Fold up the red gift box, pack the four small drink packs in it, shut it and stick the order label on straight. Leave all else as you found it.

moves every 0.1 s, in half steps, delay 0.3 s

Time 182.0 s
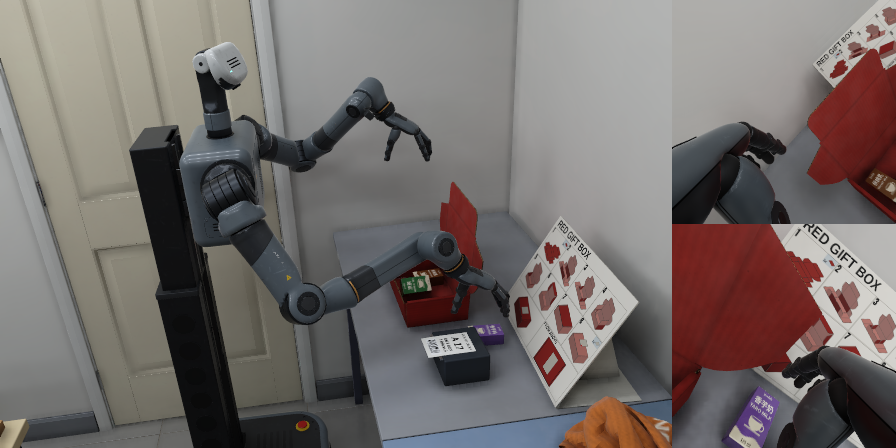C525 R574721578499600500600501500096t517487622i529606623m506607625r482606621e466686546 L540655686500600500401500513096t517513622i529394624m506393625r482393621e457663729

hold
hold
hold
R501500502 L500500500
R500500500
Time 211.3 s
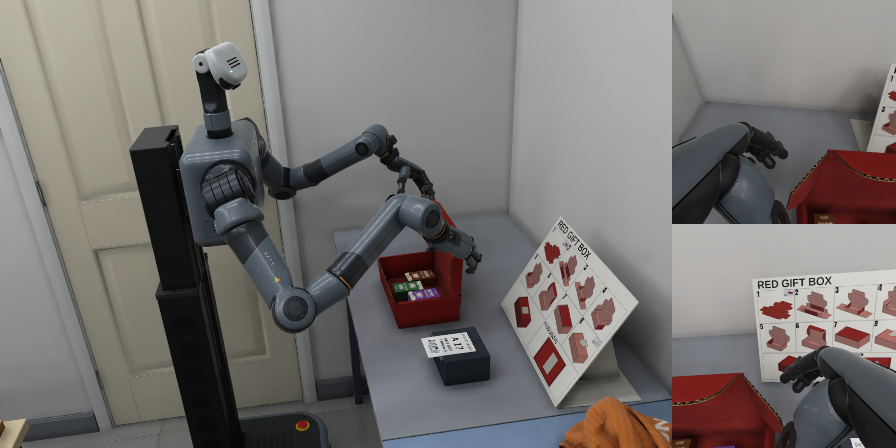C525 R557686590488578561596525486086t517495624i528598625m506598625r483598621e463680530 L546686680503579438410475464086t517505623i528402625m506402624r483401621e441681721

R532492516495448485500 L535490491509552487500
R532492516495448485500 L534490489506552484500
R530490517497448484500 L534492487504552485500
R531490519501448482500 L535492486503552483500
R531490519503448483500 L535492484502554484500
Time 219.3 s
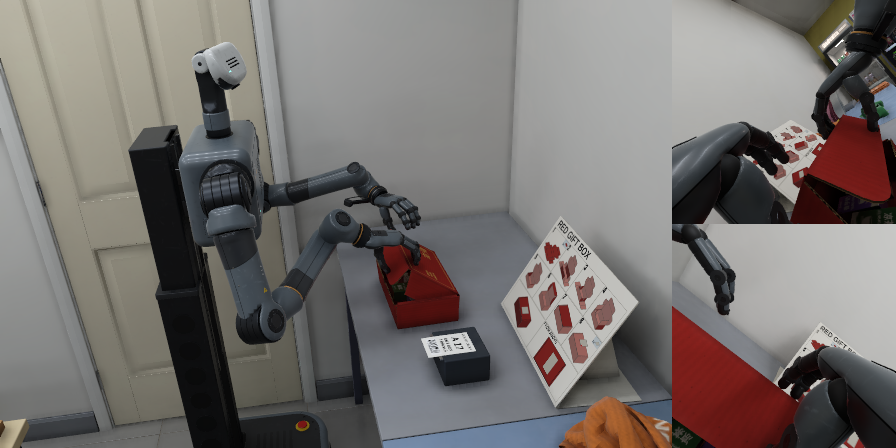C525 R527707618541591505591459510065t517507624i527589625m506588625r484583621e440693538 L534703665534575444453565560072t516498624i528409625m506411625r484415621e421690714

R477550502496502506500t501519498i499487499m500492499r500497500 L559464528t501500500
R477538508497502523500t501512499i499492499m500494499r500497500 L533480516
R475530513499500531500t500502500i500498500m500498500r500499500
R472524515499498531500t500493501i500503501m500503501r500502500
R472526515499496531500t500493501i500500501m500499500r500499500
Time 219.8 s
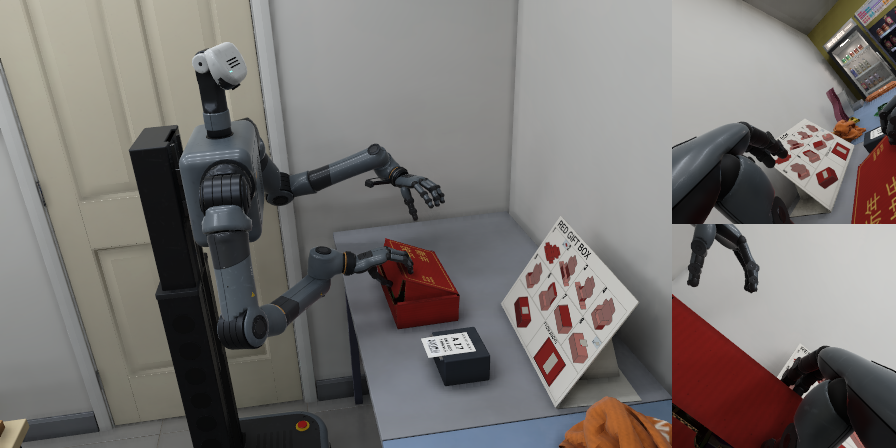C525 R524717618564577505576436509052t517516623i527584625m506584624r484583621e431693535 L551693673533575444454565560089t516506624i528401625m506400625r483400621e439685717

R475536507499498536500t500490501i500499500m500498500r500499500
R486532502498500534500t500497500i500499500m500498500r500499500
R493522499498500521500t500497500i500502500m500500499r500502500
R497504499499500507500t500493500i501506500m500504500r499506500
R499484498t500486500i501513499m500510500r499512500e510500498
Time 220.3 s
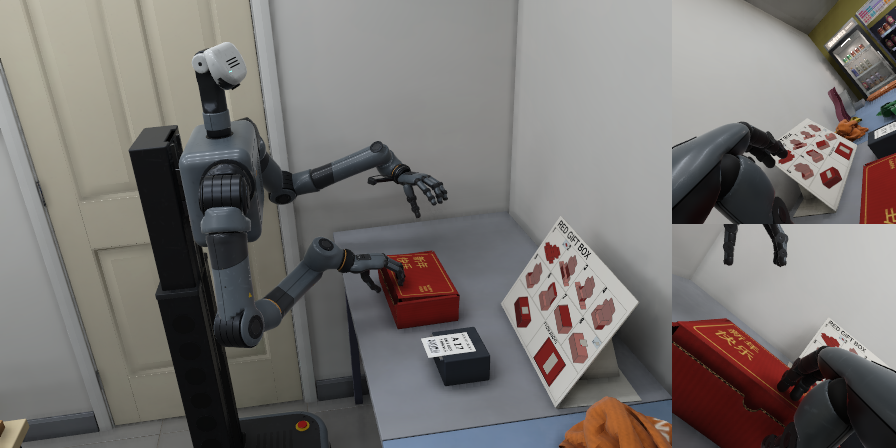C525 R516725621539592505591461511050t517517623i527583625m506584624r484581621e428695539 L552692674534575444453565560089t517506624i528401625m506400625r483400621e440684717

R502458499t500487500i501514499m500510500e515500500
R503442501i501507499m500505500
R500446500t500496500i500499500m500500501
R500468500i500495500m500498500
Rm500498500
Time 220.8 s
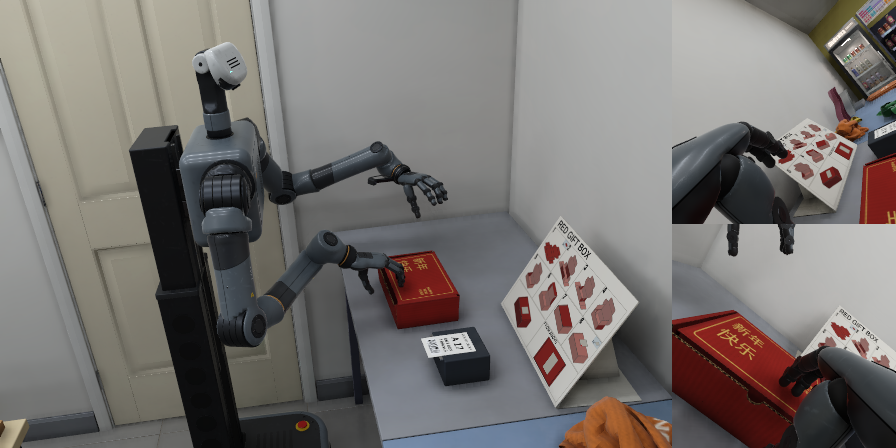C525 R515723621530595504595470511073t517505623i528595625m506594624r483591621e430695540 L552692674534575444453565560089t517506624i528401625m506400625r483400621e440685717

hold
hold
hold
hold
hold
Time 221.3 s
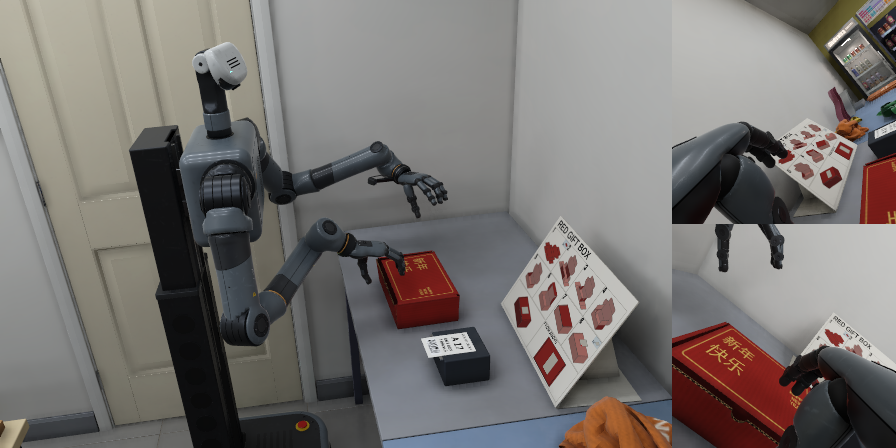C525 R515715621530595504595470512076t517501623i528593624m506593624r483593621e431696541 L552692674534575444453565560089t517506624i528401625m506400625r483400621e440685717

R499498498 L497498499
hold
L500500500
hold
Rt500502500i500498500m500499500r500498500
R503506468501502493500t500507500i499492500m500493500r501493500
R508510422505506482500t500513500i499487500m500488500r501488500
R509512395509508476500t500512500i499488500m500488500r501488500e442456416
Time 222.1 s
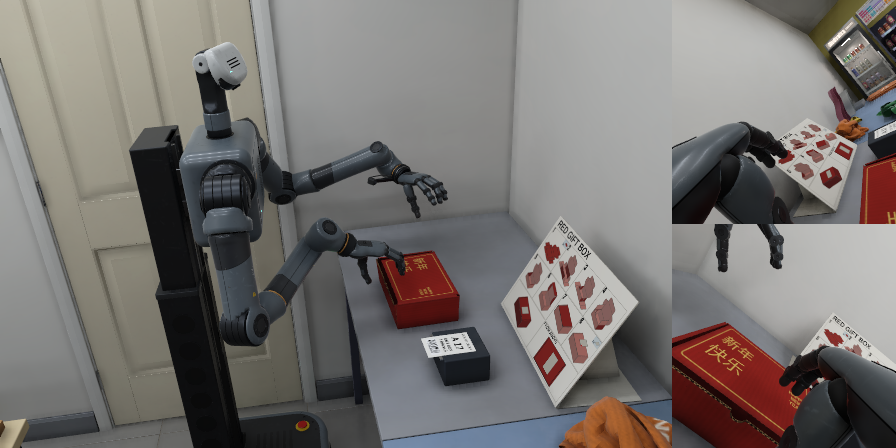C525 R515715621530595504595470511076t517501623i528593624m506593624r483593621e431696541 L552692674534575444453565560089t517506624i528401625m506400625r483400621e440685717

R509514388508508474500t500503500i500498500m500499500r501494500e442448421 L498498496502500499500
R511516389506508475500i500499500m500499500r500499500e442448434
R513518393506510475500t500503500i500498500m500496500r500498500e444450449
R511518394507508477500t500506500i500495500m500497500e453454460
R510520392506508480500t500501500i500499500m500499500r500499500e462456465
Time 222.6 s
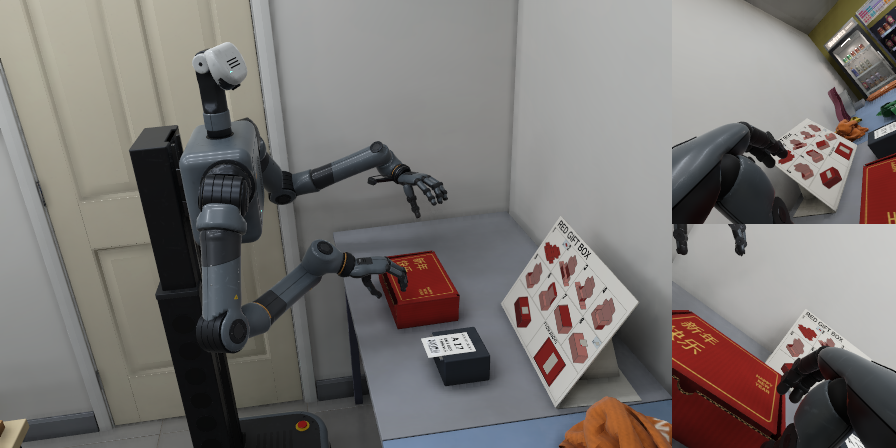C525 R518717601545589506589455505052t517513624i527580624m506582624r484580621e420687525 L552692673534576444454565560089t517506624i528401625m506400625r483400621e440685717

R512522391505508482500t500501500i500499500m500499500r500499500e475460470
R512524391506508484500t500507500i500496500m500497500e489462470
R513528393507508486500t500501500i500500501m500500501e501462469
R515528397507508490500i500501500m500499500e512464468
R511520427504506494500i500502500
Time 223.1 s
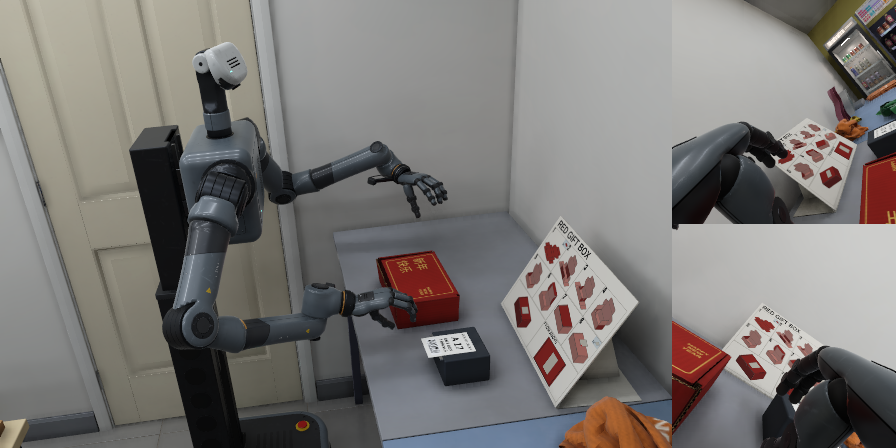C525 R522721572563578508578437496049t517514624i526578625m506580624r485579621e409675513 L552692674534576444454565560089t517506624i528401625m506400625r483400621e440684717

R504508470
hold
hold
hold
hold
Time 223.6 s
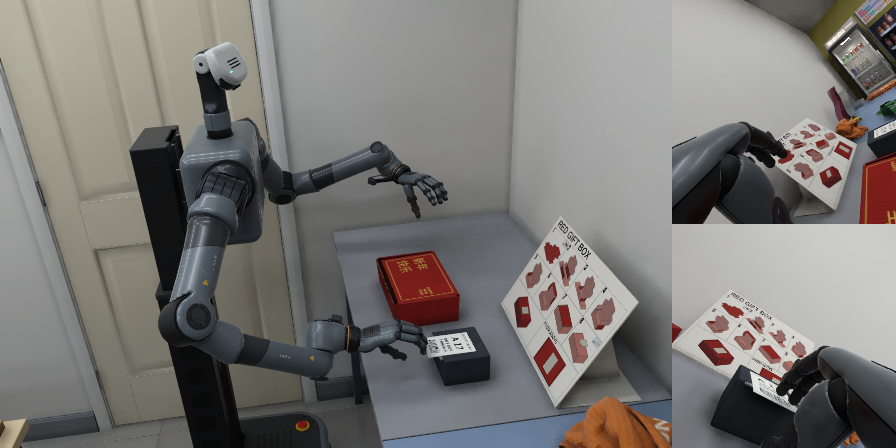C525 R526727550569572508572431489046t517515624i526578625m506578625r485578621e411667507 L552692673534576444454565560089t517506624i528401625m506400625r483400621e440685717

R511496500
R521492504
R532492503
R539496504
R541500503
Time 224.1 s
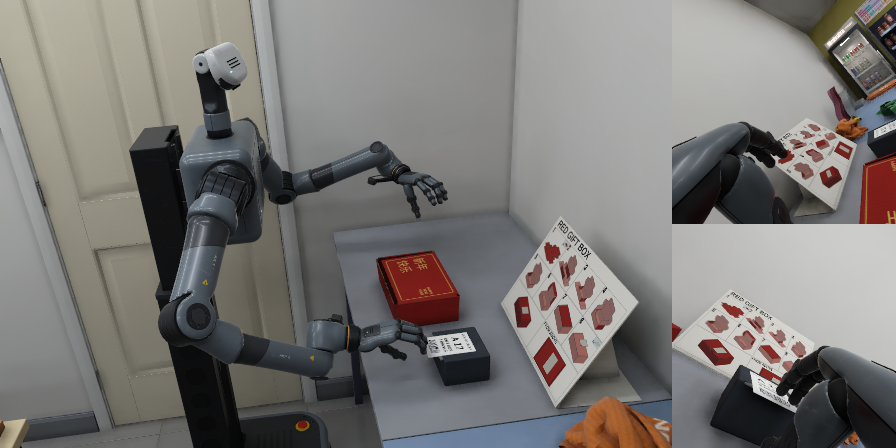C525 R526726550569572507572432489046t517515624i526578625m506578625r485578621e411667507 L552692674534576444454565560089t517506624i528401625m506400625r483400621e440685717

R537500503
R521498504
R507498501
hold
Rt500503500i500497500m500497500r500497500
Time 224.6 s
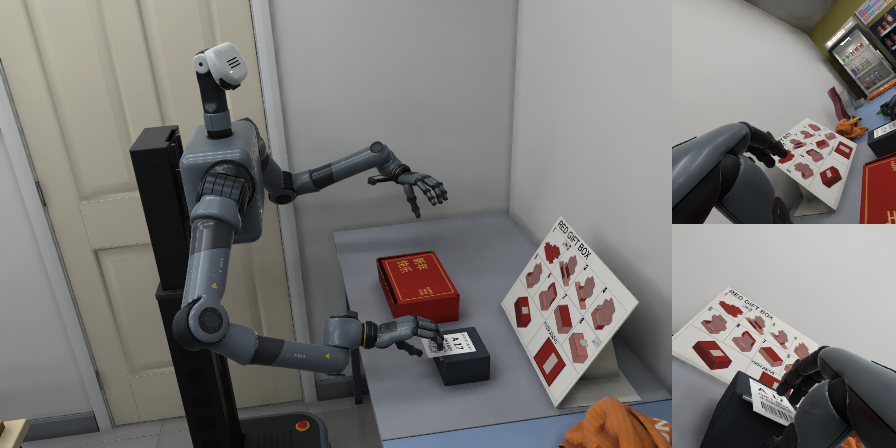C525 R536726552569572507572432489046t517515624i526578625m506578625r485578621e417672509 L552692674534576444454565560089t517506624i528401625m506400625r483400621e440685717

Rt500505500i500495500m500495500r500495500
Rt500505500m500495500
Rt500505500i500495500m500495500r500495500
Rt500504500i500495500m500495500r500495500
Rt500504500i500495500m500495500r500495500
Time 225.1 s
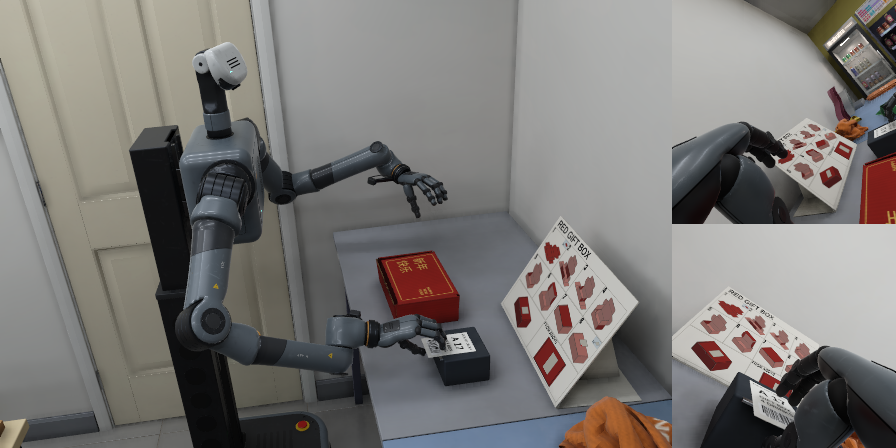C525 R537725552569572507572432489042t517517624i526576625m506576625r485576621e417673510 L552692674534576444454565560089t517506624i528401625m506400625r483400621e440685717

Rt500504500i499495500m500495500r500495500
Rt500504500i500495500m500495500r500495500
Rt500504500i499495500m500495500r500495500
Rt500505500i499495500m500495500r500495500
Ri499494500m500495500r500495500
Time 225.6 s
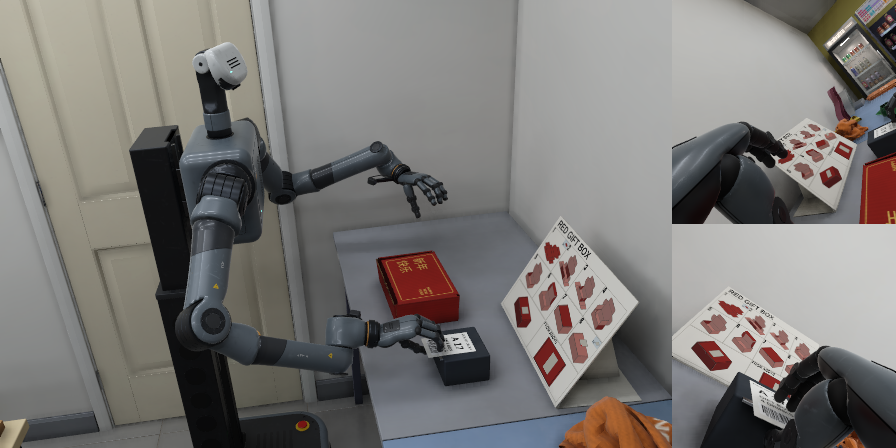C525 R537725552569572507572432489028t517524624i525568625m506568625r485569621e417673510 L552692674534576444454565560089t517506624i528401625m506400625r483400621e440685717

Rt500505500i499494500m500495500r500495500
Rt500505500i499494500m500495500r500495500
Rt500505500i499494500m500500499r500495500
R498500501t500501500i499494500r500499500
R494496501t500505499i500497499m500497499r500498499
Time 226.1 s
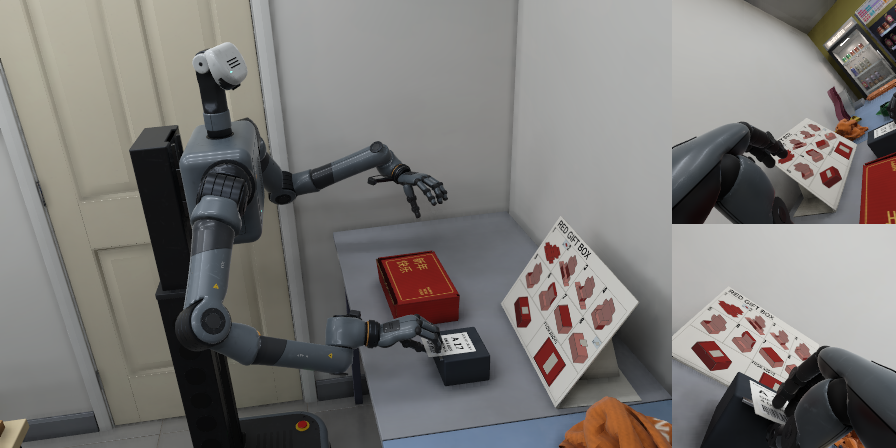C525 R537725552569572507572432489015t517529624i525560625m506561625r486561621e417673510 L552692674534576444454565560089t517506624i528401625m506400625r483400621e440685717

R487486499t501508498i500496498m500496500r500497499
R481470497t501510497i500496497m500495499r500498499
R479456498i500496498m500496499
R487436499t500506498i500496499
R493420499t500505499i500496499m500498500e484462479
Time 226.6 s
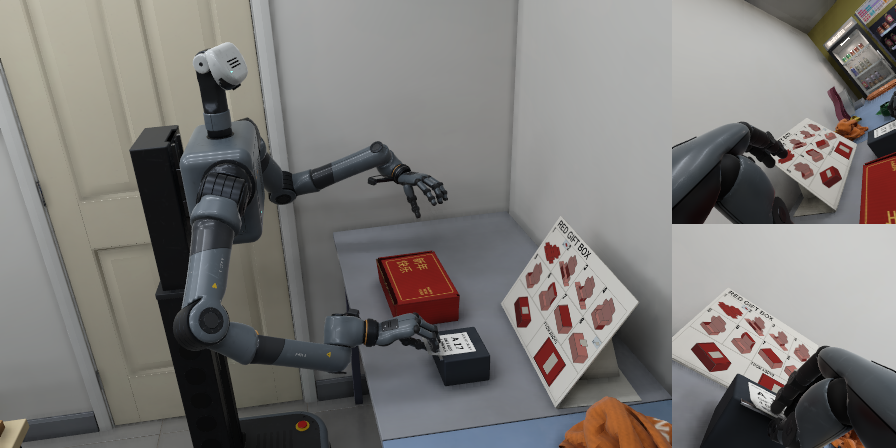C525 R536724552569572507572431489004t517535623i524554625m506558624r486558621e416672509 L552692674534576444454565560089t517506624i528401625m506400625r483400621e440685717

R493414499t500506498i500495498e487456477
R494420501t501508497i500495498m500497499e490458478
R496450500t501509497i499494498m500496499
Rt501510497i499493498
Rt501511496i499492497m500496498r500499500
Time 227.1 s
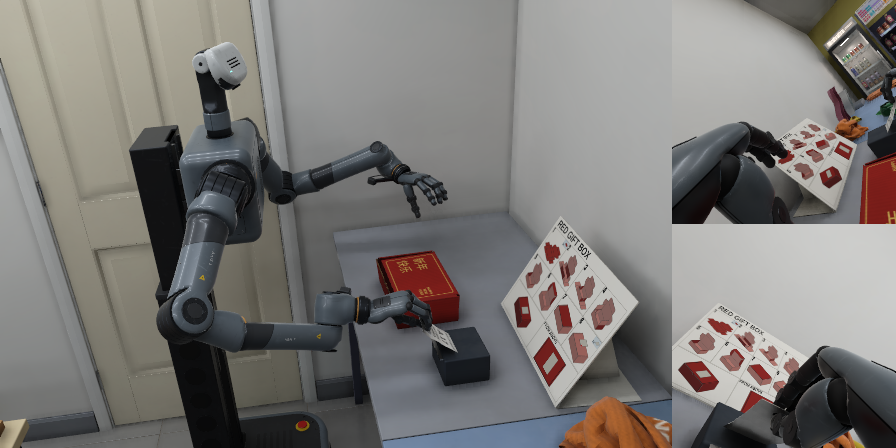C525 R532706551569572507572432489000t517539622i524551624m506556624r487557620e411662504 L552692674534576444454565560089t517506624i528401625m506400625r483400621e440684717

Rt502513496i499491497m500496498
R501500502t502514495i499491496m500495498
Rt502515495i499490496r500499500
R503498527t502516494i499489495m500494498
R510498575r500499500
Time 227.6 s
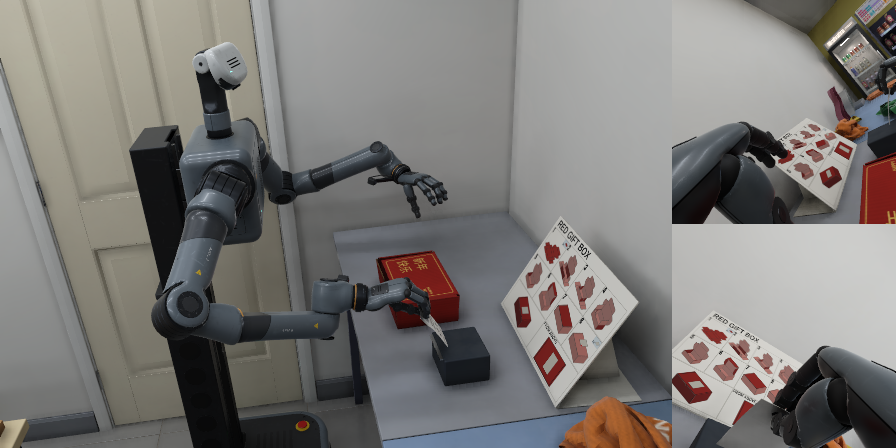C525 R532699551569572507572432489000t517540622i524551624m506554624r487557620e410659502 L552692674534576444454565560089t517506624i528401625m506400625r483400621e440684717

R516496609t502513495i499490496e553566531
R518494622500498500500t502512495i499491496m500495497e562572540
R516494622t502511496e560576554
R515496621i499492497m500496498e560574565
R516494618500498500500t502510496e562568573
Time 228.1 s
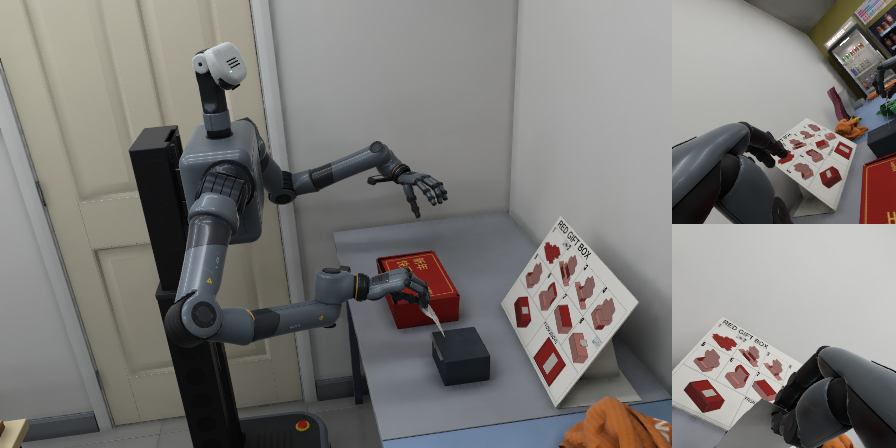C525 R533699565569572507572432489000t517540622i524551624m506554624r487555620e416668506 L552692673534576444454565560089t517506624i528401625m506400625r483400621e440684717

R516494618e559560581
R517496620t502510497e558552585
R515494621i499493497e558542590
R514494619502498499500e555534593
R516494618m500497498e552524595
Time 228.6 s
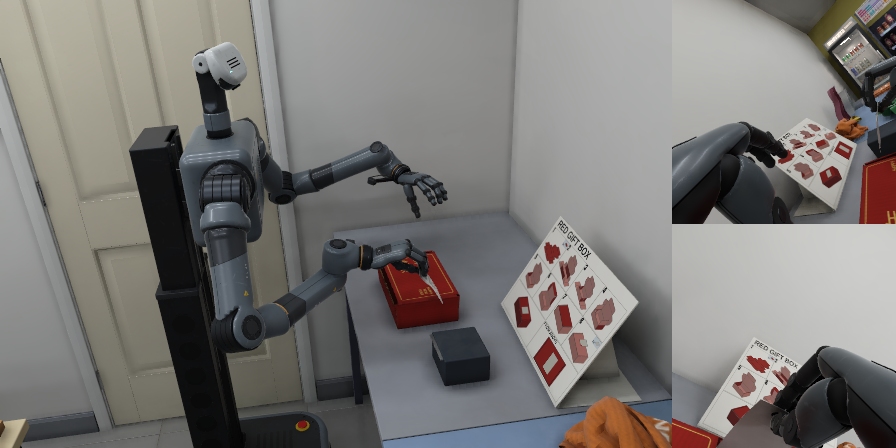C525 R538698598569572508572432489000t517539622i524551624m506554624r487555620e433688526 L552692674534576444454565560089t517506624i528401625m506400625r483400621e440684717

R513496591500498500500
R504498542
R499500507
hold
hold
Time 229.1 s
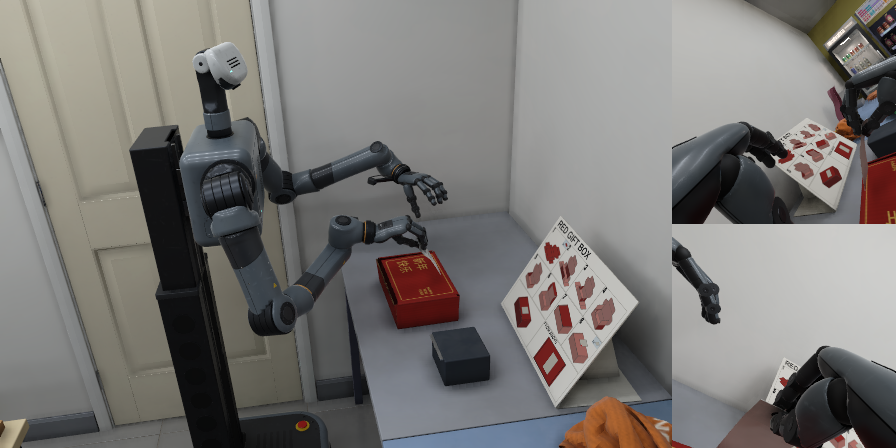C525 R541697629569572508572432490000t517539623i524551624m506554624r487555620e447696551 L552692674534576444454565560089t517506624i528401625m506400625r483400621e440684717

hold
R505512498496494500500
R508522494493492499500 Lt500498500i500503500m500503500r500503500
R506528493496494500500 L499502494503502503500t500492500i499509500m500508500r501509500
R500528496 L499506483511506506500t500489500i499512500m500512500r501512500
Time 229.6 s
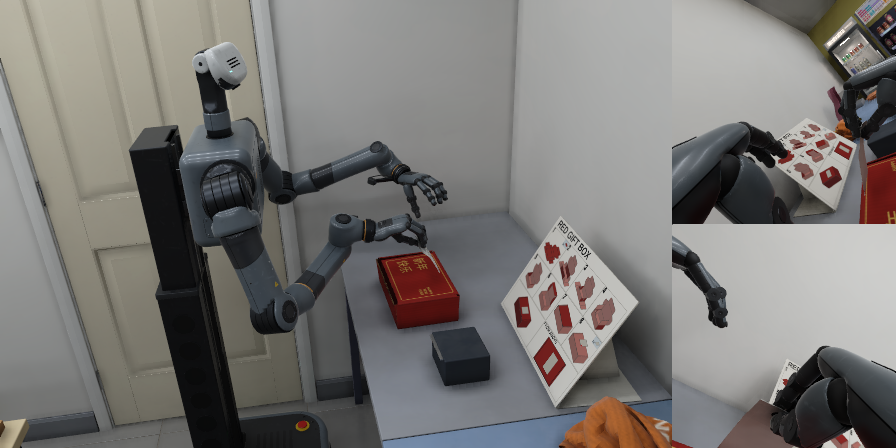C525 R541697630569572509572432490000t517540623i524551624m506554624r487555620e447696551 L552692674534576444454565560089t517506624i528401625m506400625r483400621e440684717

R493524499 L497518464528514514500t500490500i499512500m500512500r501512500
R488518499 L496528447543520522500t500490500i499512500m500512500r501512500
R481518497 L493532437551520525500t500490500i499512500m500512500r501512500
R472518495 L491534432554520522500t500490500i500505500m500510500r501506500
R470522496 L486536430553520520500t500491500i500505500m500505500r500505500
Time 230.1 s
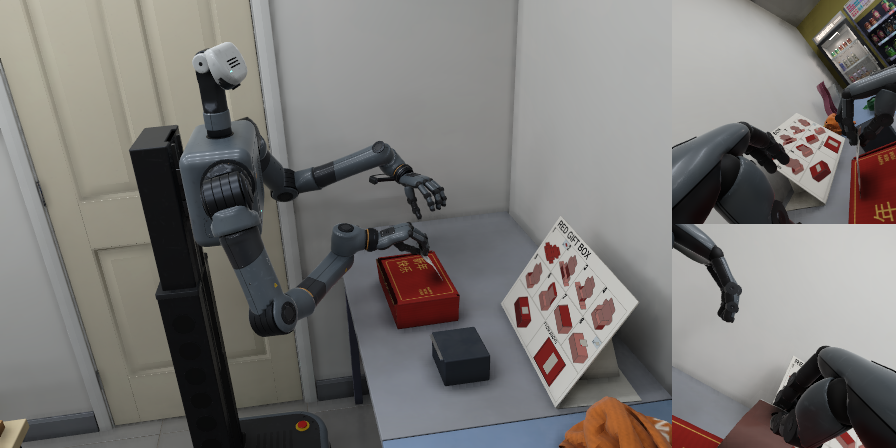C525 R542704629569572509572431495000t517539623i524551624m506554624r487555620e446695548 L551694670526583451454556569068t517496624i527413625m506411625r484412621e443682719

R472526497 L482538427555518519500t500500499m500501500r500503500
R475530498e489500490 L479540424556518516500t500492499i499509499m500503499
R479530496e493500490 L480538428551518512500t500498500i500501500m500501500
R483530497e492500493 L488524455532512507500t500493499i500503499m500503499
R484530498 L494510483t500501500i500497500m500500501
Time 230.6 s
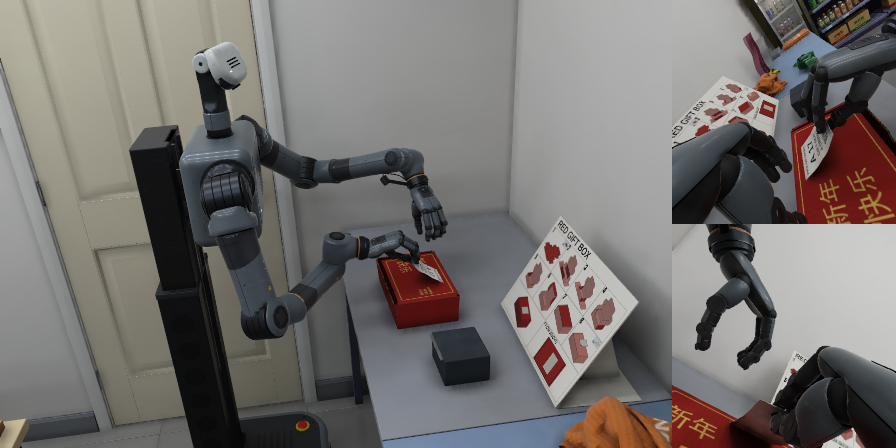C525 R535709628569572509572431495000t517539623i524551624m506554624r487555620e441696546 L548705652500600495463505593044t517484624i526424625m506423625r485423621e463672716

R486530502 L499518487
R488528503 L501532478
R494518501 L503540468
L505542467
L504536479m500500499
